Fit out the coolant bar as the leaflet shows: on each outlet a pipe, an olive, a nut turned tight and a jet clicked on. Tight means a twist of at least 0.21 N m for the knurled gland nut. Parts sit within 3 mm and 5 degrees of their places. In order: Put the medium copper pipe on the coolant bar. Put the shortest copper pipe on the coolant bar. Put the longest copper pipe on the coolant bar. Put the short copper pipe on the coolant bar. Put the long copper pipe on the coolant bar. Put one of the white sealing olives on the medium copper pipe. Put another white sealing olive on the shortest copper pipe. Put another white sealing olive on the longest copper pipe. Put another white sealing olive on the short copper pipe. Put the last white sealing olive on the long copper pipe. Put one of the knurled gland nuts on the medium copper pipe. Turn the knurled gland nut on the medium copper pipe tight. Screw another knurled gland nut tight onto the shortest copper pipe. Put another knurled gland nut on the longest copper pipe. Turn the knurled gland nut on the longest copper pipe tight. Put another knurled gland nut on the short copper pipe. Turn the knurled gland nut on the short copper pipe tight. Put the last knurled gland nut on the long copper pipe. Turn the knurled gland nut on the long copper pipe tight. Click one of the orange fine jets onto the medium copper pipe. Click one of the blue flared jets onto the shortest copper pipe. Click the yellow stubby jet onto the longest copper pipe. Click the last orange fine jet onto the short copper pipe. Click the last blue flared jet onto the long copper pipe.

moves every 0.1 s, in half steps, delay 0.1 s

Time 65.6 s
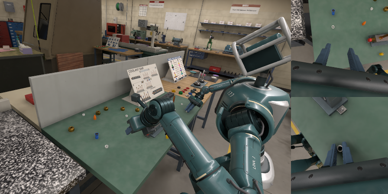C525 R597645517442577471456500590015e698573529 L497597379463579549580500560045e561584298

R483440488500504500500
R464420477500508500500
R448416467500512500500
R440414461500514500500
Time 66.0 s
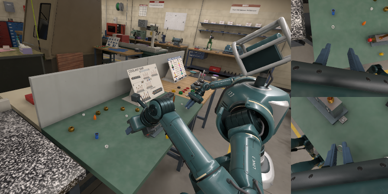C525 R593634514442577473459500591015e698572529 L497597379463579550580500560045e561584298

R437414458500516500500
R435416460500518500500e422558529
R435418460500518500500
R435418460500518500500
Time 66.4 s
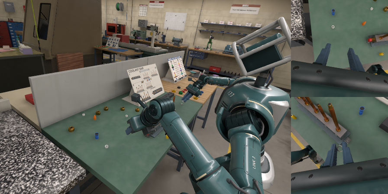C525 R580616506439577480469500595015e686584533 L497597379463579549580500560045e561584298

R437416458499520501500
R436420457499520501500
R433426451500520500500
R431438441500520500500
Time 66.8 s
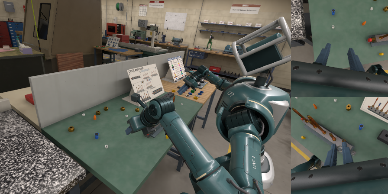C525 R567598496437577488483501598015e659590537 L497597379463579549580500560045e561584298

R430452431501520501500
R430472423501520501500
R432492416499520501500
R437514413499520501500
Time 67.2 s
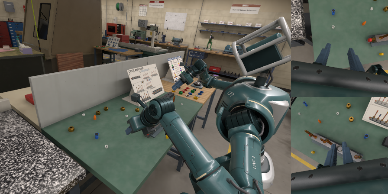C525 R552588482436577498497500600015e628585532 L497597379463579549580500560045e561584298

R443530413499518501500
R449542413500516500500
R453550415500516500500
R456552415499516501500e434504433
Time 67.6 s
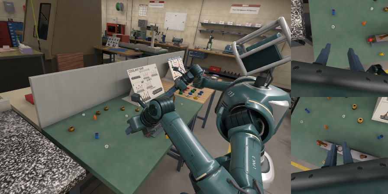C525 R540594463437577507511500599015e607584519 L497597379463579549580500560045e561584298

R457552416499514501500e441488434
R461544429500510500500e453486443
R471534447500508500500
R485520470
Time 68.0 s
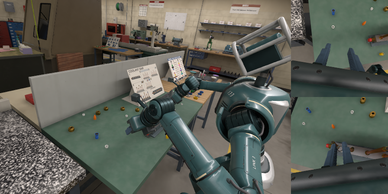C525 R531604446438577514522499598015e595583504 L497597379463579549580500560045e561584298

hold
hold
hold
R490500504
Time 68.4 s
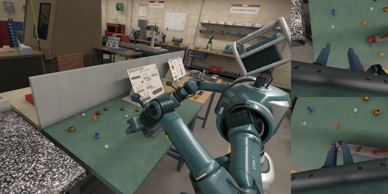C525 R529607442438577515524500597015e592584501 L497597379463579549580500560045e561584298

R480502505
R477504505
R479506504
R483506503
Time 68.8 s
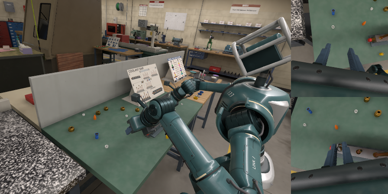C525 R526607443438577515524500597015e592583500 L497597379463579549580500560045e561584298

R490506501
R496508501
R499510501
R500512500
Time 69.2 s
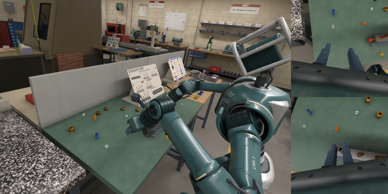C525 R524609443438577515523500597015e592584500 L497597379463579549580500560045e561584298

R500514500
R500516500
R500518500
R500512500
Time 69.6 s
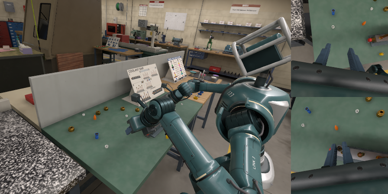C525 R523612444438577515523500597015e592585500 L497597379463579550580500560045e561584298

hold
hold
R500526500
R500552500
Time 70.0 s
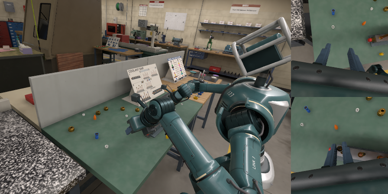C525 R523613444438577515523500597015e593586500 L497597379463579550580500560045e561584298

R500570500
R500570500
R500560500
R500542500
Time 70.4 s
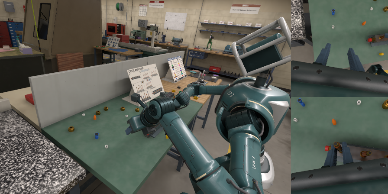C525 R523626444438577515524500597015e594593500 L497597379463579549580500560045e561584298

R500522500
hold
hold
R500502500500500500535 L500500500500500500491
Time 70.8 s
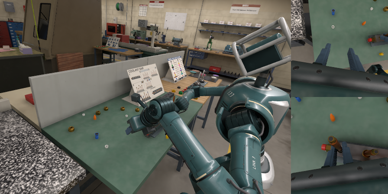C525 R523632444438577515524500597015e595596500 L497597379463579549580500560045e561584298

hold
hold
hold
hold
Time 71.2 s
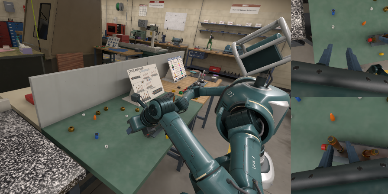C525 R523632444438577515524500597038e595596500 L497597379463579549580500560036e561584298

hold
R511488497 L490512507500496500500
R528466492 L473530524499486499500
R535438491 L456548538496476496500
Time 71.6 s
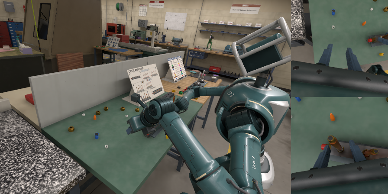C525 R524631443438577515524500597050e595595500 L497598379463579549580500560036e561584298

R531414492 L447560546493468496500
R523400500 L444564546494464497500
R518398510e493430513 L446562545496462496500
R525404529e507422530 L447560543497462494500
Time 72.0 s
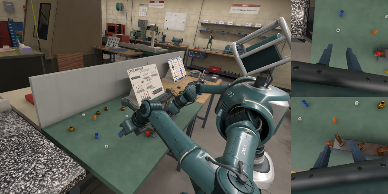C525 R531614442437577515523500597050e594588501 L486610388456582537565500576036e550573303

R536418549e525438546 L447558543497462494500e433458571
R547436566500500497500 L448562545497462494500e434480578
R554454576e556466566 L450568546497462494500
R560468581e571466573 L457568539497466494500
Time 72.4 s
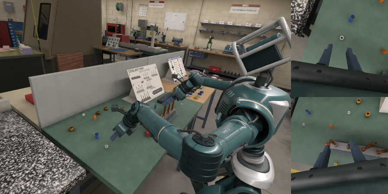C525 R538597451438577515523500597050e598576510 L475623397452585523542500591036e536564318

R564480586e584482575 L469562528497474497500
R565486584499500499500e590500569 L481546515499484499500
R564490586e598504564
R564492586
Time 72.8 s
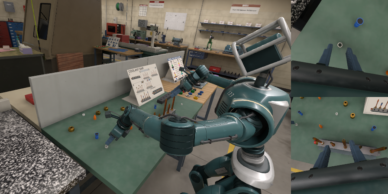C525 R551591469438577515523500597050e615572526 L468636403451587512525500597036e527563332

R564492586
R564492586500500497500 L500500500
R564492586
R564492586
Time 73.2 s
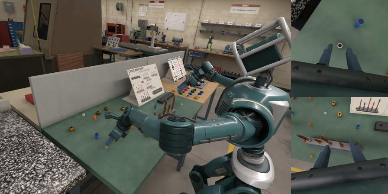C525 R564589488438578514523500597050e639573537 L468636403451587512524500597036e526564332

R564492586
R564492586500502497500
R564492586
R564490586
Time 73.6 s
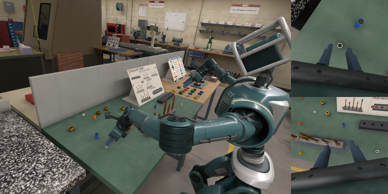C525 R578587506439578514523500597050e667574539 L468636403451587512524500597036e526564332

R564490586
R564492586501500499500
R564492586
R564490586500500497500
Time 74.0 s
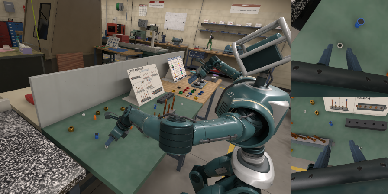C525 R591585524439578514523500597050e692571532 L468636403451587512524500597036e526564332

R563490584
R557492576
R547494563
R532496541
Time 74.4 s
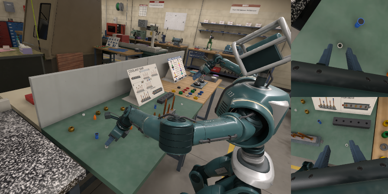C525 R604583542440579514523500597050e706567523 L468636403451587512524500597036e526564332

R512500519
hold
hold
hold
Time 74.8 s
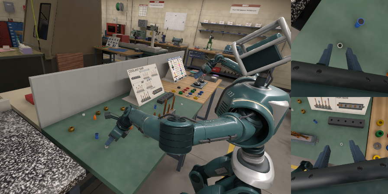C525 R608583548440579514523500597050e709566521 L468636403451587512524500597036e526564332

hold
L491520506
L480538511
R500500500 L477546511
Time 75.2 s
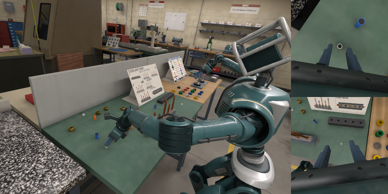C525 R608583547440579514523500597050e709566521 L467639404451587512524500597036e526564333

L482538507500498500500
L490522504
hold
L500500500
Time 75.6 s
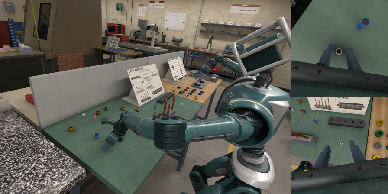C525 R608583547440579514523500597050e709566521 L464646405451587511523500597036e524567338

hold
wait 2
L500500500500500500464
hold
hold
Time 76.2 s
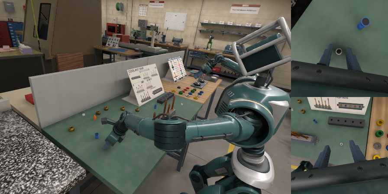C525 R608583547440579514523500597050e709566521 L464646405451587511523500597030e524567338

hold
hold
hold
L503484503
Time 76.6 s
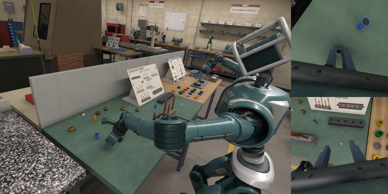C525 R608583547440579514523500597050e709566521 L464646405451587511523500597015e524567338

L510458507500502500500
L525434517500504500500
L543422527500506500500
L555420536500508500500e507466493
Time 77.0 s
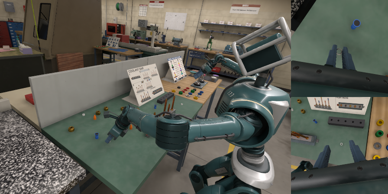C525 R608583547440579514523500597050e709566521 L467636408451586512525500597015e525564336

L559422540501508499500e506464500
L562426543501508499500
L566428545500510500500
L569434548499510499500
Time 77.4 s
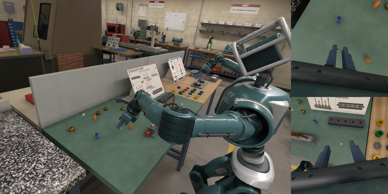C525 R608583547440579514523500597050e709566521 L480619416452586516531499595015e526558336

L573440549499510499500
L576448552500512500500e500462531
L580456553500512500500
L583464556500512500500
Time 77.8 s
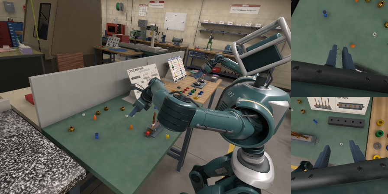C525 R608583547440579514523500597050e709566521 L496607427454586519539500592015e526551340

L585474559500510500500
L588484559500510500500
L590494561501512499500e499472565
L588504559501512499500
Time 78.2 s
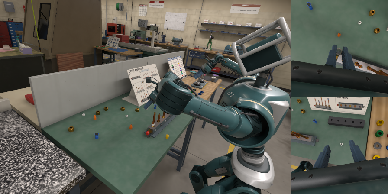C525 R608583547440579515523500597050e709566521 L514602439455586523546500589015e525545351

L587512558500510500500
L583528556500510500500
L574546550500508500500
L555558539501508499500e502512568
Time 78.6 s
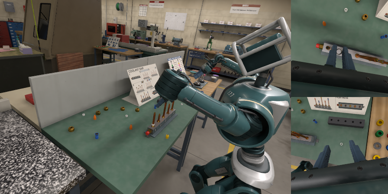C525 R608583547440579515523500597050e709566521 L532606452457586526552500585015e525541368

L532560522501506499500
L514546509500504500500
L504522501
hold
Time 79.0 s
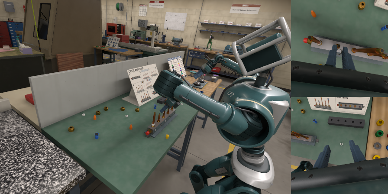C525 R608583547440579514523500597050e709566521 L538617456458586528555500583015e524544379

hold
hold
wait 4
L489506506
L480512511
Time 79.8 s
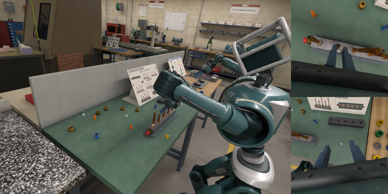C525 R608583547440579514523500597050e709566521 L538617456458586528555500583015e524545379

L480512511
L487508507
L494510503
L497512500
